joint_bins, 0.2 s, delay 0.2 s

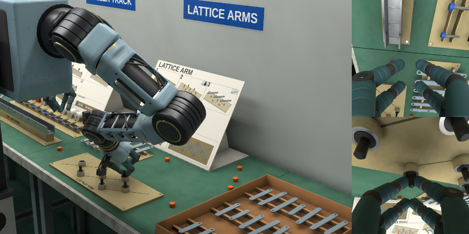R joints 39 46 -107 129 -14 -69 -3, 307 -69 49, 59 25 -77, -38 92 1, 3, tips 18 -8 132, 19 11 132, -19 5 130, -19 -7 130. L joints 77 93 -104 126 -100 63 39, 326 336 131, 1 -14 -99, 100 9 0, 14, tips 19 15 131, 19 -15 131, -19 -15 131, -19 15 131. Torso joints 792. Base. Camera -491 -1167 662, 63 70 -32, 74 -67 1

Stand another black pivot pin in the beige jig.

128 128 128 128 128 128 128 19 128 125 129 128 133 129 128 132 129 128 125 128 127 108 133 104 140 121 143 34 128 128 128 128 128 128 128 128 128 128 128 128 128 128 128 128
